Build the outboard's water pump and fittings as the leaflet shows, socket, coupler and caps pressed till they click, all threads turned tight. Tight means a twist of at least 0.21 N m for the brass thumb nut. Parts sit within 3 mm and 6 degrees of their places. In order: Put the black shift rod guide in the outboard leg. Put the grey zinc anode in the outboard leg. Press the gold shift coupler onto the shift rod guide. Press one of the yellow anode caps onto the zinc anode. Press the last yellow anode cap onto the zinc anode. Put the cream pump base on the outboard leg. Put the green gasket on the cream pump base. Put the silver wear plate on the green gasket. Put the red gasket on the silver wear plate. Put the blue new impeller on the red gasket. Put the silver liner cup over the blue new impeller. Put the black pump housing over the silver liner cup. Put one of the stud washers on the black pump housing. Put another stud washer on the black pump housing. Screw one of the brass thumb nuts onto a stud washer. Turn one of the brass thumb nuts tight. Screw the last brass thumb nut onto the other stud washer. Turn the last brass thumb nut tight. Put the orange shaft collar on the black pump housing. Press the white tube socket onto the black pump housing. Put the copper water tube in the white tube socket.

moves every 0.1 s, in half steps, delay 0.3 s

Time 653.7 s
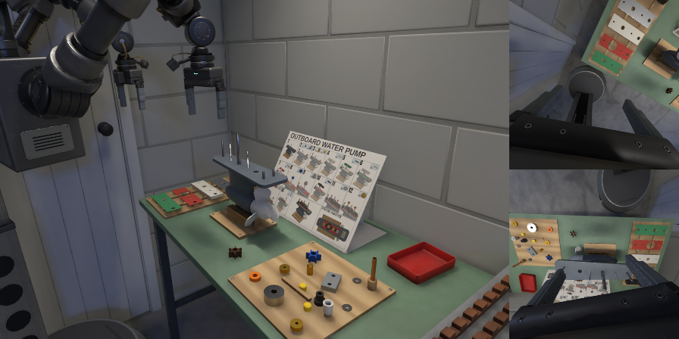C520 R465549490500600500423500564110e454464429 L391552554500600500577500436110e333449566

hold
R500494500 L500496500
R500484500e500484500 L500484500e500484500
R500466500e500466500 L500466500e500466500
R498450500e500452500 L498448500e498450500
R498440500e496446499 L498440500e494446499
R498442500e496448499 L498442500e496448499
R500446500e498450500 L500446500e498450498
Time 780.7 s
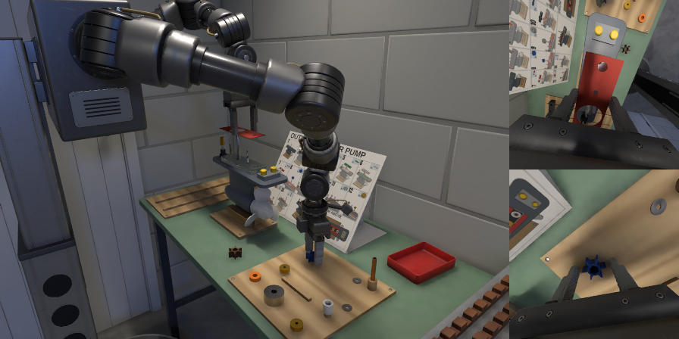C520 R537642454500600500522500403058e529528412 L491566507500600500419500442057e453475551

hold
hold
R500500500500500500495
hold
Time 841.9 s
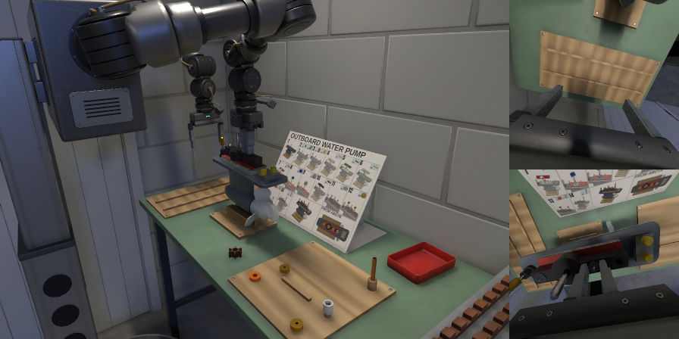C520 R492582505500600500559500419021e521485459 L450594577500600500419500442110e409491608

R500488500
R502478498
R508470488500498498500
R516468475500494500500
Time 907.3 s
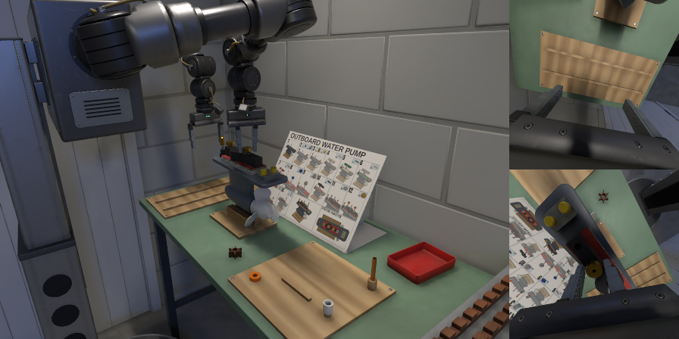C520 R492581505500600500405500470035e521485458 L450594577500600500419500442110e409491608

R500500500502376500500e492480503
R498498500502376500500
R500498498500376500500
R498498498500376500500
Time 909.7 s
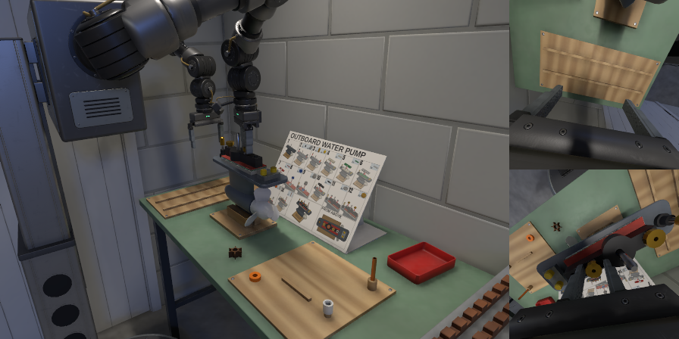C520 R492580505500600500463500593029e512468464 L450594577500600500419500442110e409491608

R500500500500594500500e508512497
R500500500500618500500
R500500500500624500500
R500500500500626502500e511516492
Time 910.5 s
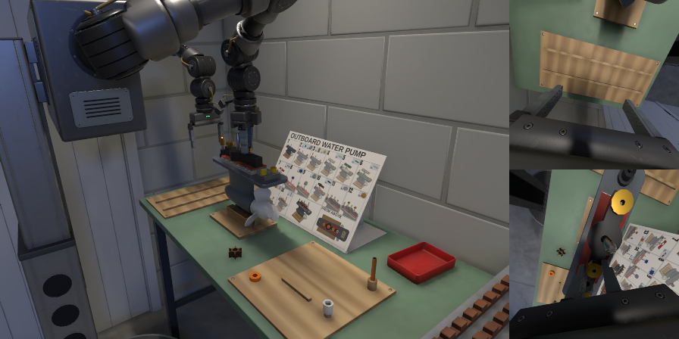C520 R492580505500600500555500583027e515472462 L450594577500600500419500442110e409491608

R500500498500626502500e509518494
R500500498500626502500
R500500498498624502500
R498500498498626502500
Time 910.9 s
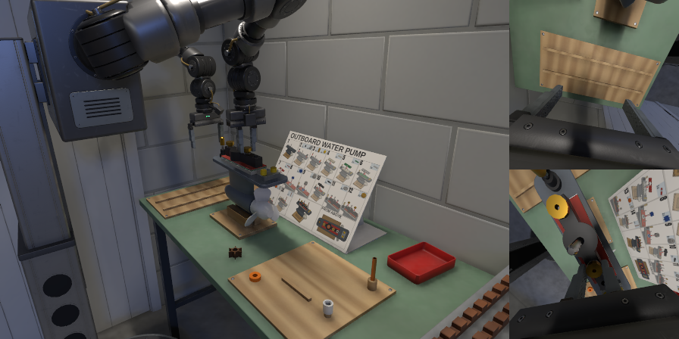C520 R492581505500600500596500527027e517475461 L450594577500600500419500442110e409491608

R498500498500624502500e507518495
R498500498500624500500
R498500498500626500500
R498500498500626502500
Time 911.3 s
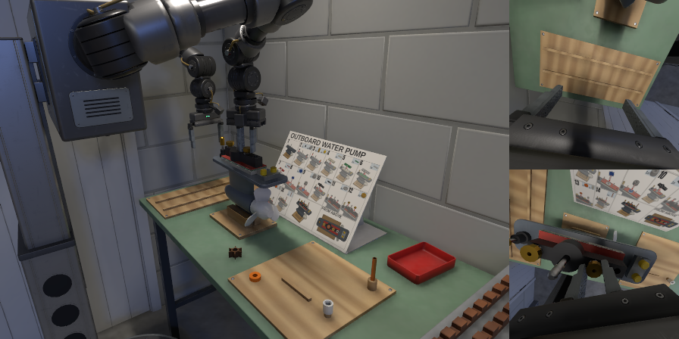C520 R492581505500600500585500448027e518478460 L450594577500600500419500442110e409491608

R498500498500624502500e505516495
R498502498500626502500
R498502498500626500500
R498502498500626500500
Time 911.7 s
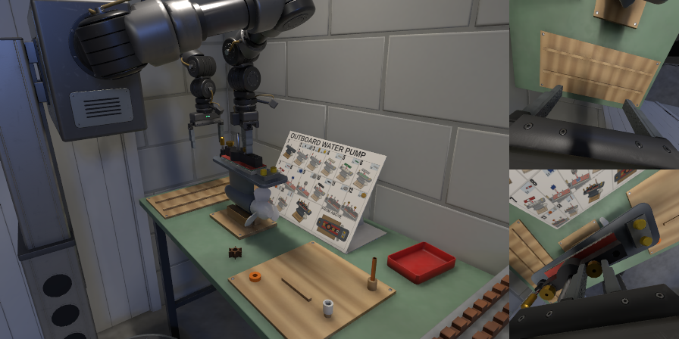C520 R492581505500600500521500402027e520482459 L450594577500600500419500442110e409491608

R498500500500624500500e506518497
R498502500500626500500
R498502500500624500500e498494502
R498502500500626500500e500490500
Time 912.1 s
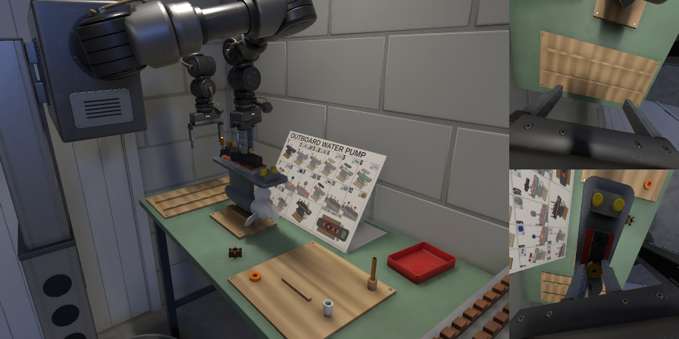C520 R492581505500600500443500418027e521485458 L450594577500600500419500442110e409491608

R498502500500626500500
R500502500500626500500
R500500500502616500500e505516495
R500500500502580500500
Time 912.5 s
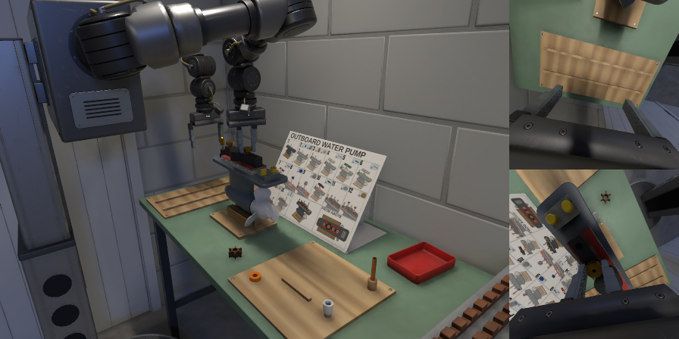C520 R492581505500600500401500485027e521485458 L450594577500600500419500442110e409491608

hold
hold
hold
R500500500500496500510
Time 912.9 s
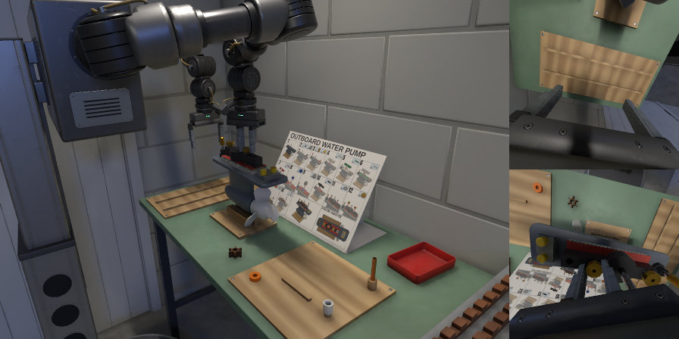C520 R492581505501600500416501554027e522488458 L450594577500600500419500442110e409491608

R500500500500486500508
R500500500500448500500
R500500500500408500500e498486500
R500500500500382500500
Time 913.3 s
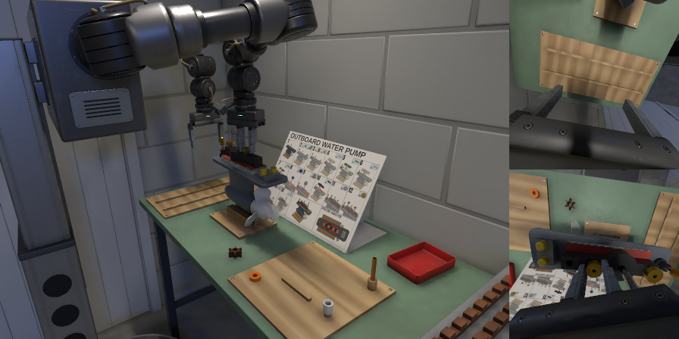C520 R492581505501600500418501557027e522488458 L450594577500600500419500442110e409491608

R498500500500376500500
R498500498500376500500e493480505
R500500500500376500500
R500498500500376500500
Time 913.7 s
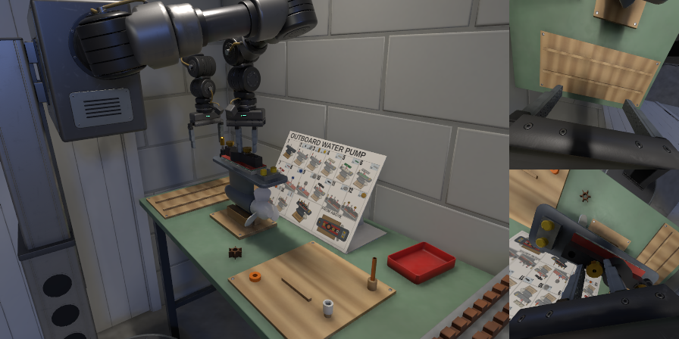C520 R492581505500600500401500511035e521486458 L450594577500600500419500442110e409491608

R500500500500374500500
R500500500500376500500e493480505
R500500500500376500500
R500498500500376500500
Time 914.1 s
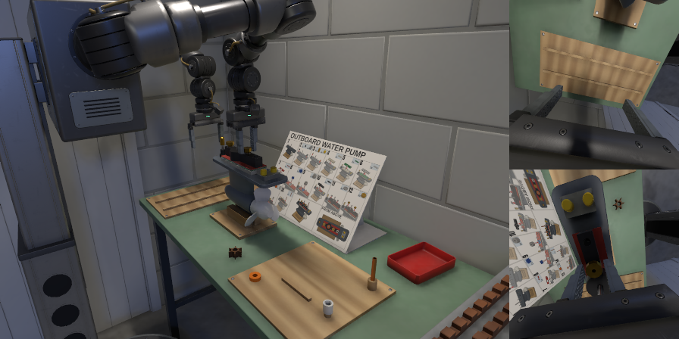C520 R492581505500600500424500436035e520483459 L450594577500600500419500442110e409491608

R498500498502374500500
R500500500502376500500e489476506
R500500500502376500500
R500498500500376498500
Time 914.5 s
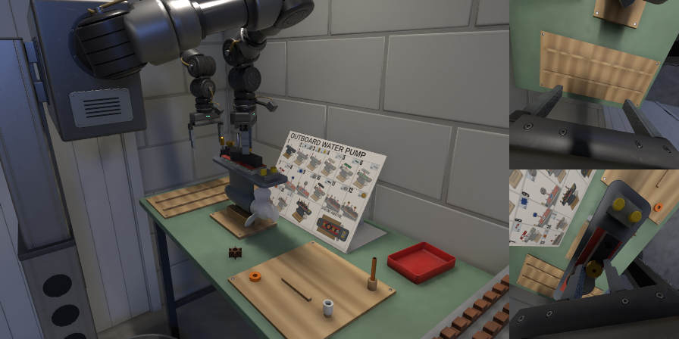C520 R492581505500600500494500400035e519480460 L450594577500600500419500442110e409491608

R500498500500374498500
R500500500500376500500
R500500500500378500500e491482506
R500500498500376500500
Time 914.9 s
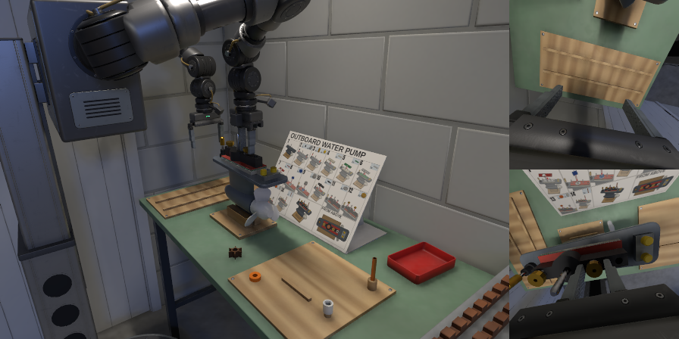C520 R492581505500600500575500434035e517475461 L450594577500600500419500442110e409491608

R500498498500374500500
R500500500500376500500e487480508
R500498502500376500500
R500500500500376500500e496496503
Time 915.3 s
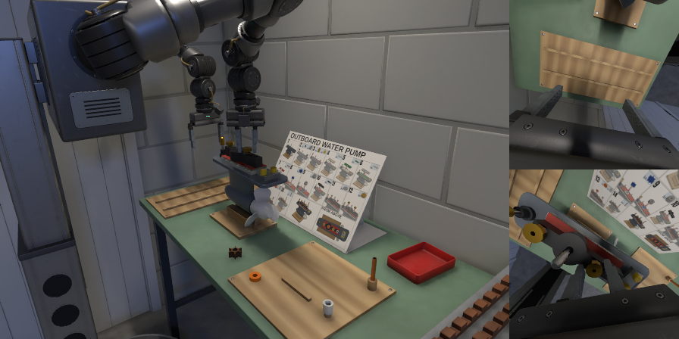C520 R492581505500600500600500499035e515473462 L450594577500600500419500442110e409491608

R500500500500376500500
R500500500500374500500
R502500500500374500500e500498500
R500500498500376500500e506506497
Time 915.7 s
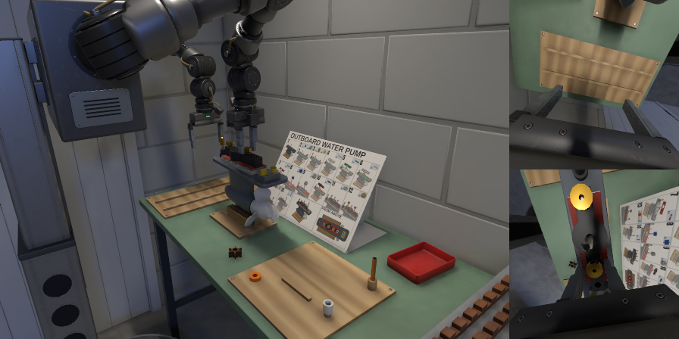C520 R492581505500600499570500571035e513470464 L450594577500600500419500442110e409491608

R500500500500384500483
R500500500500416500500
R500500500500456500500
R500500500500492500500
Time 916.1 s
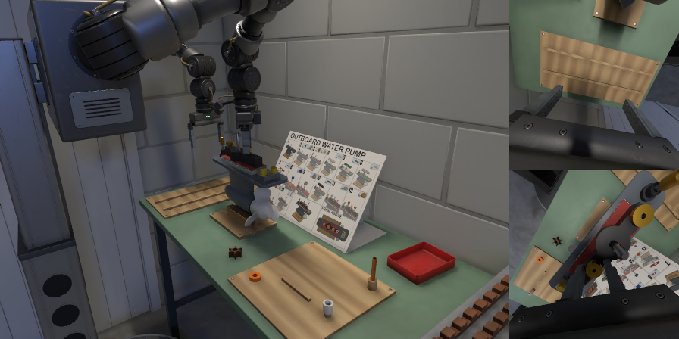C520 R492581505500600500496500600035e513470463 L450594577500600500419500442110e409491608

R500500500500516500500
R500500500500556500500
R500500500500594500500
R500500500500618500500
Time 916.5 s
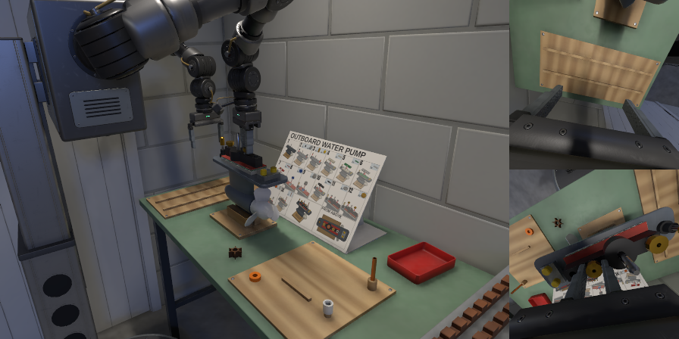C520 R492581505500600500459500591027e513470464 L450594577500600500419500442110e409491608

R500500500500624500500e511514492
R500500498500624500500
R500500498500624500500
R500500498500624500500
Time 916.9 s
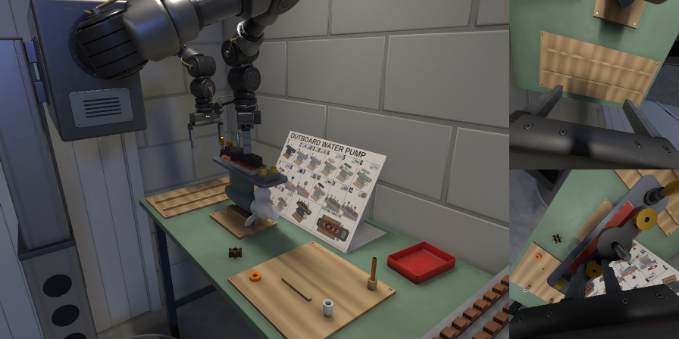C520 R492581505500600500509500600027e515472463 L450594577500600500419500442110e409491608

R500500498500624500500e509516492
R500500498500626500500
R500500498500626500500
R498500498500624500500
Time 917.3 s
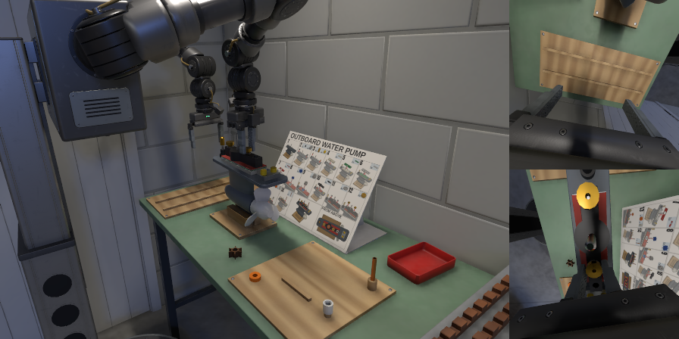C520 R492581505500600500578500563027e517476461 L450594577500600500419500442110e409491608

R498500498500624500500e509516494
R498500498500624500500
R498500498500624500500
R498500498500626500500
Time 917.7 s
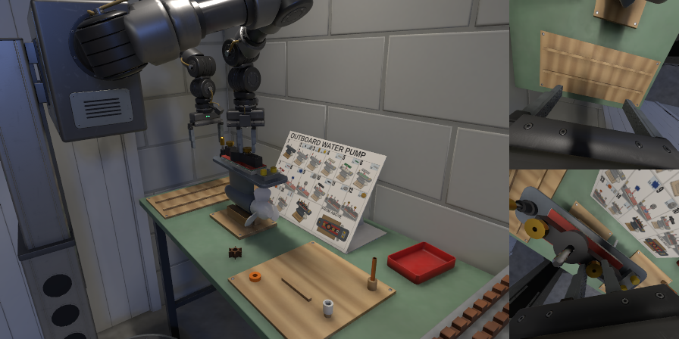C520 R492581505500600500599500486027e519479460 L450594577500600500419500442110e409491608

R498500498500626500500e509518492
R498500498500626500500
R498500498500624500500e505512495
R500500498500624500500
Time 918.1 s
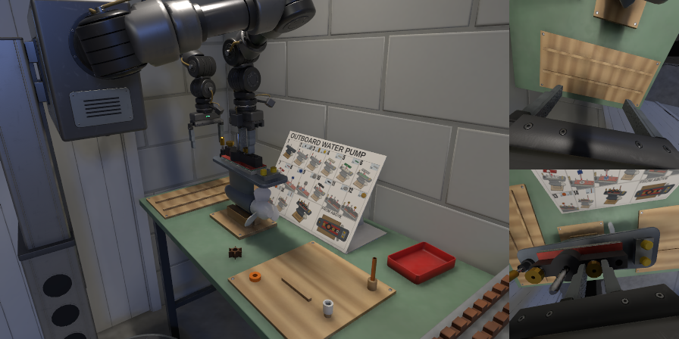C520 R492581505500600500549500413027e520484459 L450594577500600500419500442110e409491608

R500500498500624500500
R498500500502624500500e504510497
R498500500502624500500e500494500
R498500500502626500500e500492500
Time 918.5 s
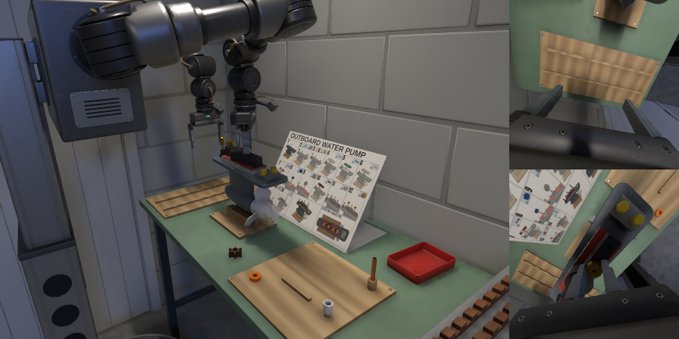C520 R492581505500600500480500402027e521486458 L450594577500600500419500442110e409491608

R500500500500624502500
R500500498500624502500e503506495
R500500498500624500500e498492500
R500500498500626500500
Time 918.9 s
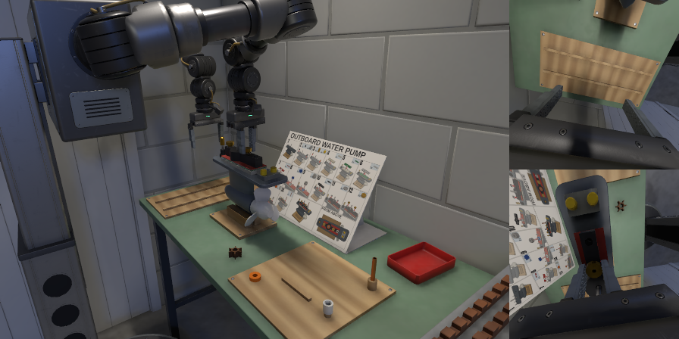C520 R492581505500600500415500447027e521486458 L450594577500600500419500442110e409491608

R500500498500618500500e500502500
R500500498500580500500
hold
hold
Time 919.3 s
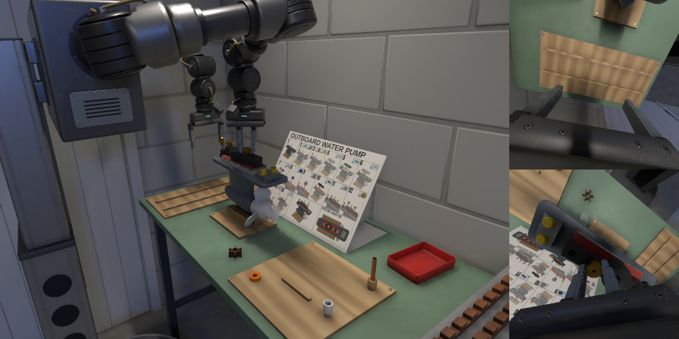C520 R492581505500600500403500525027e521486458 L450594577500600500419500442110e409491608

hold
R500500500500496500510
R500500500500486500508
R500500500500450500500
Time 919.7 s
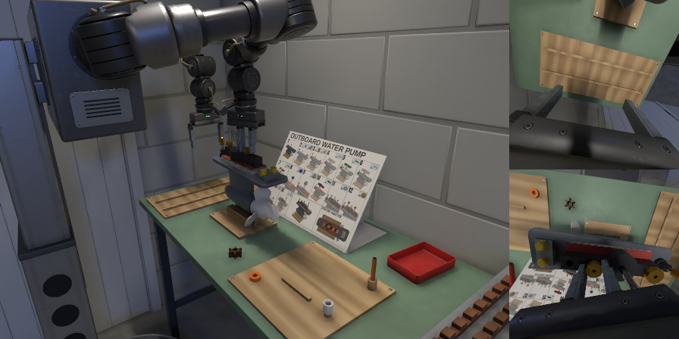C520 R492581505501600500418501557027e521487458 L450594577500600500419500442110e409491608

R500498500500412500500
R500498500500388500500e494482503
R498500500500382500500
R498500500500382500500
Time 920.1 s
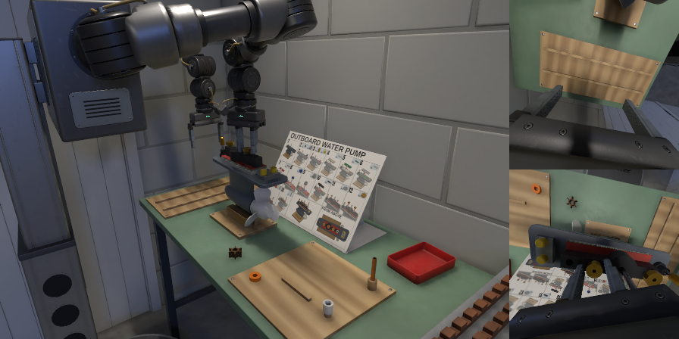C520 R492581505500600500412500547035e521487458 L450594577500600500419500442110e409491608

R500500500500382500500e493478505
R500498500500382500500
R500500498500380500500
R500500498500382500500
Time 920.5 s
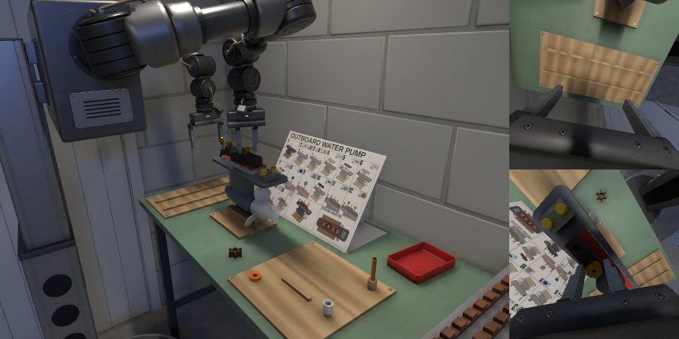C520 R492581505500600500403500475035e520484458 L450594577500600500419500442110e409491608

R500500500500382500500
R500498500500382500500e491478506
R500498500502380500500
R500500500502382500500
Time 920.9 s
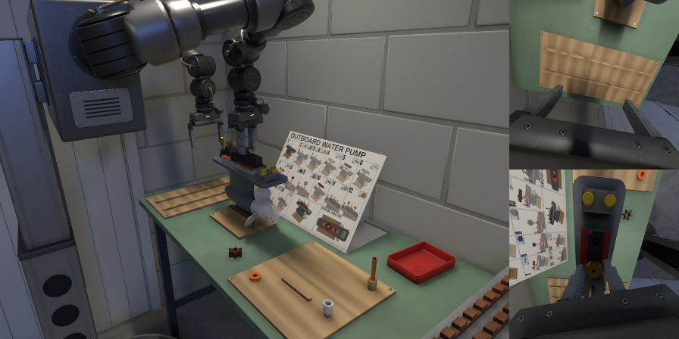C520 R492581505500600500448500415035e519481459 L450594577500600500419500442110e409491608

R498500500502382500500
R500500500500384498500e490482510
R500500500500382498500
R500500498500382498500e489480508
